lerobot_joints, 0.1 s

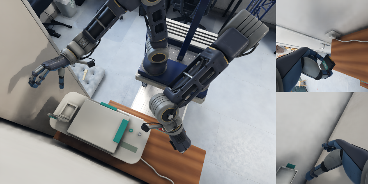R joints 64 7 18 123 135 52 -132, 653 -412 299, 85 0 -53, 50 -34 80, 81, tips 13 -11 103, 18 89 104, 3 90 105, -11 90 102. L joints 5 14 29 102 -48 76 88, 635 99 190, -19 15 -97, -61 -79 0, 22, tips 13 -15 105, 12 -62 105, 5 -38 53, -9 -35 48. Torso joints 703. Camera 773 -25 838, -38 -14 -91, -39 92 2
{"right_j1.pos": 63.6, "right_j2.pos": 6.6, "right_j3.pos": 17.9, "right_j4.pos": 123.1, "right_j5.pos": 134.9, "right_j6.pos": 52.0, "right_j7.pos": -131.7, "right_grip.pos": 100, "right_thumb_x.pos": 12.5, "right_thumb_y.pos": -10.9, "right_thumb_z.pos": 103.1, "right_index_x.pos": 17.7, "right_index_y.pos": 89.0, "right_index_z.pos": 104.3, "right_middle_x.pos": 3.3, "right_middle_y.pos": 89.6, "right_middle_z.pos": 105.3, "right_ring_x.pos": -10.5, "right_ring_y.pos": 89.9, "right_ring_z.pos": 102.2, "left_j1.pos": 5.1, "left_j2.pos": 14.0, "left_j3.pos": 29.3, "left_j4.pos": 102.1, "left_j5.pos": -47.9, "left_j6.pos": 75.7, "left_j7.pos": 88.1, "left_grip.pos": 28, "left_thumb_x.pos": 12.6, "left_thumb_y.pos": -15.2, "left_thumb_z.pos": 104.6, "left_index_x.pos": 12.1, "left_index_y.pos": -62.5, "left_index_z.pos": 105.4, "left_middle_x.pos": 5.4, "left_middle_y.pos": -38.0, "left_middle_z.pos": 53.0, "left_ring_x.pos": -8.7, "left_ring_y.pos": -35.4, "left_ring_z.pos": 47.5, "t1.pos": 703.3}

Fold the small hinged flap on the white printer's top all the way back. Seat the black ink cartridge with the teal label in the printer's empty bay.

{"right_j1.pos": 67.7, "right_j2.pos": 1.6, "right_j3.pos": 14.2, "right_j4.pos": 124.5, "right_j5.pos": 125.9, "right_j6.pos": 55.2, "right_j7.pos": -122.5, "right_grip.pos": 100, "right_thumb_x.pos": 12.5, "right_thumb_y.pos": -10.3, "right_thumb_z.pos": 103.3, "right_index_x.pos": 17.8, "right_index_y.pos": 89.0, "right_index_z.pos": 104.3, "right_middle_x.pos": 3.3, "right_middle_y.pos": 89.6, "right_middle_z.pos": 105.3, "right_ring_x.pos": -10.6, "right_ring_y.pos": 89.9, "right_ring_z.pos": 102.2, "left_j1.pos": 4.7, "left_j2.pos": 11.6, "left_j3.pos": 31.0, "left_j4.pos": 102.8, "left_j5.pos": -48.4, "left_j6.pos": 71.9, "left_j7.pos": 81.9, "left_grip.pos": 9, "left_thumb_x.pos": 13.7, "left_thumb_y.pos": -31.4, "left_thumb_z.pos": 101.6, "left_index_x.pos": 14.0, "left_index_y.pos": -47.4, "left_index_z.pos": 102.4, "left_middle_x.pos": 5.4, "left_middle_y.pos": -38.0, "left_middle_z.pos": 52.9, "left_ring_x.pos": -8.7, "left_ring_y.pos": -35.4, "left_ring_z.pos": 47.5, "t1.pos": 703.3}
